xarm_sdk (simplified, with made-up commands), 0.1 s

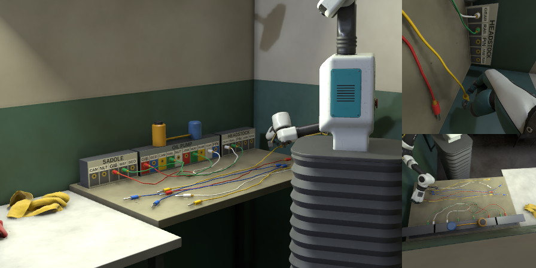R 299 -598 885, -36 -66 -66, 88 -48 0, 2, tips 15 34 124, 16 59 126, 7 44 66, -10 42 59, -22 41 53. Base. Camera -96 1880 1442, 29 -94 -20, -95 -30 -1
arm.set_servo_cartesian([299.0, -598.1, 884.9, -179.9, 48.9, 61.3])
arm.set_gripper_position(20)
arm.move_thumb(15.1, 34.4, 124.3)
arm.move_index(15.5, 59.1, 126.2)
arm.move_middle(6.6, 44.4, 66.3)
arm.move_ring(-10.1, 41.5, 59.0)
arm.move_little(-21.9, 41.0, 53.4)
base.move(0.0, 0.0, 0.0)

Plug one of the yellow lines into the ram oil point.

arm.set_servo_cartesian([309.7, -595.7, 884.4, -179.9, 48.9, 61.3])
arm.set_gripper_position(0)
arm.move_thumb(16.1, 41.6, 122.2)
arm.move_index(16.6, 52.0, 124.2)
arm.move_middle(6.6, 44.4, 66.5)
arm.move_ring(-10.2, 41.5, 58.9)
arm.move_little(-21.6, 41.0, 53.6)
